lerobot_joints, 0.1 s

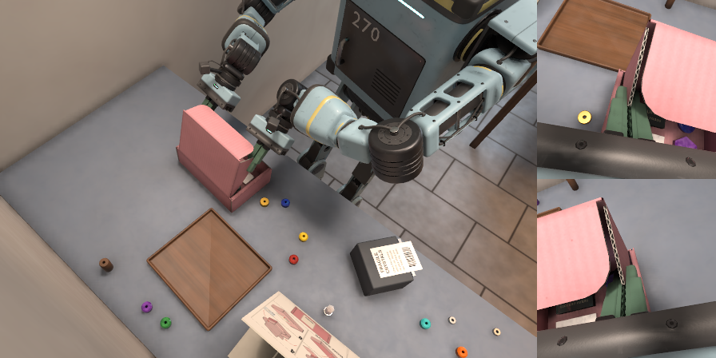R joints 32 34 -41 116 10 -72 46, 507 -190 143, 75 7 -66, 8 -100 -2, 2. L joints 89 7 -112 100 31 -89 119, 479 10 144, 74 15 -66, 21 -98 2, 2. Torso joints 517. Base. Camera 818 424 976, -37 -37 -86, -79 60 8
{"right_j1.pos": 32.0, "right_j2.pos": 33.9, "right_j3.pos": -40.9, "right_j4.pos": 115.6, "right_j5.pos": 9.7, "right_j6.pos": -72.2, "right_j7.pos": 45.8, "right_grip.pos": 2, "left_j1.pos": 89.2, "left_j2.pos": 6.9, "left_j3.pos": -112.4, "left_j4.pos": 100.2, "left_j5.pos": 31.4, "left_j6.pos": -89.1, "left_j7.pos": 119.1, "left_grip.pos": 2, "t1.pos": 516.8, "forward.pos": 0.0, "left.pos": 0.0, "turn_left.pos": 0.0}

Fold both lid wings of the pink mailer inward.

{"right_j1.pos": 24.6, "right_j2.pos": 35.0, "right_j3.pos": -40.8, "right_j4.pos": 116.6, "right_j5.pos": -2.4, "right_j6.pos": -61.3, "right_j7.pos": 50.6, "right_grip.pos": 0, "left_j1.pos": 87.3, "left_j2.pos": 3.6, "left_j3.pos": -118.5, "left_j4.pos": 100.1, "left_j5.pos": 22.4, "left_j6.pos": -94.1, "left_j7.pos": 125.8, "left_grip.pos": 0, "t1.pos": 516.2, "forward.pos": 0.1, "left.pos": 0.1, "turn_left.pos": 0.0}
